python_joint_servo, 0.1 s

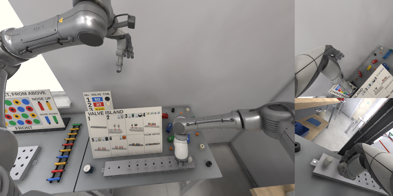R joints 68 36 -98 105 105 -72 -109, 418 -117 58, 1 -1 -100, -100 -7 0, 16, tips 16 34 134, 27 66 136, 7 65 135, -11 44 63. L joints 78 66 -45 133 73 -99 79, 571 185 539, 0 0 -100, -100 0 0, 104, tips 9 10 133, 25 -112 135, 6 -113 135, -11 -113 131. Torso joints 914. Base. Head 11 43. Camera 139 16 767, 71 13 -69, 18 -98 0
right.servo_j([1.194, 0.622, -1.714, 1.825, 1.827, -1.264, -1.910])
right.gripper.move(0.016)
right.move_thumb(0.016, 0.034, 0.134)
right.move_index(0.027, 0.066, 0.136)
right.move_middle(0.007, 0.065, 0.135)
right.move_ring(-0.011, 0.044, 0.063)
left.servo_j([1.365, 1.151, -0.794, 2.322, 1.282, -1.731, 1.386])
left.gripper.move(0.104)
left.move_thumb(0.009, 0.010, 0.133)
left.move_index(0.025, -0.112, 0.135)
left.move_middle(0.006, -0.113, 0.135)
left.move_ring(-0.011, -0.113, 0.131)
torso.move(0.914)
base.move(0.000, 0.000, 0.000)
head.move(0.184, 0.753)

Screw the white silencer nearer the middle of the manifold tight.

right.servo_j([1.121, 0.746, -1.654, 1.873, 1.846, -1.043, -1.604])
right.gripper.move(0.001)
right.move_thumb(0.019, 0.063, 0.123)
right.move_index(0.023, 0.050, 0.130)
right.move_middle(0.006, 0.053, 0.129)
right.move_ring(-0.011, 0.045, 0.061)
left.servo_j([1.365, 1.151, -0.795, 2.324, 1.281, -1.732, 1.387])
